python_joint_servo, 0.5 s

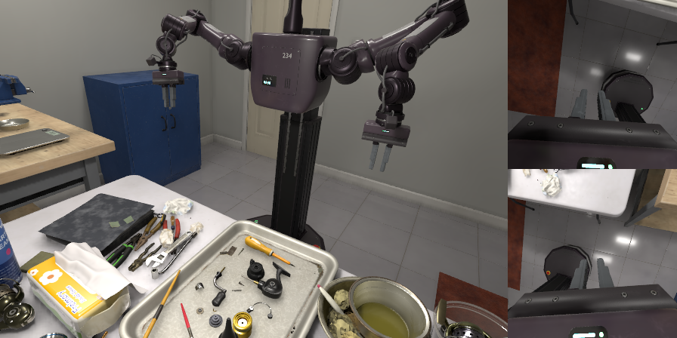R joints 22 113 -12 132 -67 25 117, 367 -333 255, 18 19 -97, 29 -95 -13, 17. L joints 27 126 -37 132 -63 18 126, 287 432 198, 3 1 -100, 13 -99 0, 18. Torso joints 671. Camera 1109 555 526, -75 -50 -43, -57 82 5
right.servo_j([0.381, 1.974, -0.210, 2.296, -1.169, 0.434, 2.033])
right.gripper.move(0.017)
left.servo_j([0.466, 2.193, -0.642, 2.309, -1.099, 0.320, 2.195])
left.gripper.move(0.018)
torso.move(0.671)

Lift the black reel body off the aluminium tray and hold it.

right.servo_j([0.322, 1.635, -0.316, 2.403, -1.094, 0.079, 1.936])
left.servo_j([0.252, 1.880, -0.573, 2.143, -1.114, 0.046, 2.256])
